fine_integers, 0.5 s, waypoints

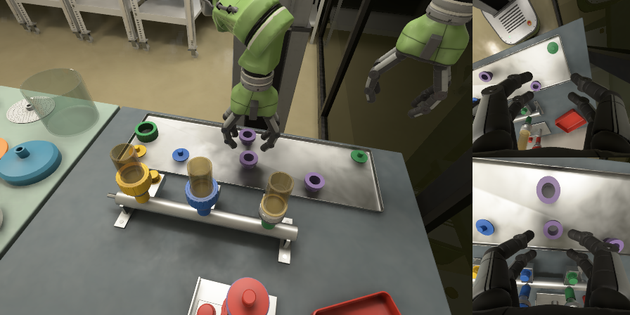R 464 -76 100, 0 0 -100, 5 100 0, 53, tips 18 -34 147, 18 34 146, -18 34 146, -18 -34 147. L 457 199 229, 1 0 -100, 51 86 0, 60, tips 18 38 146, 18 -37 146, -18 -38 147, -18 38 147. Base. Camera 879 -109 518, -65 1 -76, -4 100 4
46377,-7644,10042,721,31358,-47,5258,1837,-3420,14686,1842,3437,14627,-1842,3420,14624,-1842,-3424,14656,45730,19896,22862,8213,30261,47,5962,1816,3816,14634,1842,-3746,14630,-1842,-3812,14668,-1842,3796,14655,0,0,0

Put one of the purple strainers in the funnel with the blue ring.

46258,-7431,7505,724,31357,-24,4240,1837,-2921,14686,1842,2938,14627,-1842,2920,14624,-1842,-2925,14656,45782,19875,22834,8217,30274,57,6022,1901,3899,14636,1842,-3735,14632,-1842,-3790,14669,-1842,3897,14655,7,-17,-2
